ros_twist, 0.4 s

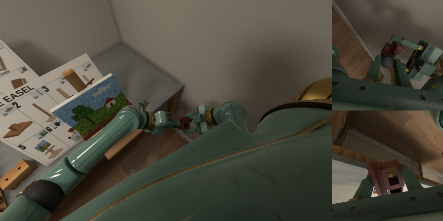R 272 -234 867, 44 49 -75, -86 46 -21, 56. L 283 -180 900, -24 -75 -61, -30 -55 78, 28. Base. Head -30 60. Camera 104 -33 1418, 43 -25 -87, -50 -87 0

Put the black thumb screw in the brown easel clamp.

right_twist: {linear: {x: 0.000, y: -0.001, z: 0.001}, angular: {x: 0.00, y: 0.00, z: 0.00}}
right_gripper: {position: 0.046}
left_twist: {linear: {x: 0.002, y: 0.002, z: 0.002}, angular: {x: -0.29, y: -0.85, z: -0.70}}
left_gripper: {position: 0.001}
cmd_vel: {linear: {x: 0.000, y: 0.000}, angular: {z: 0.000}}
head: {pan: 0.00, tilt: 0.00}
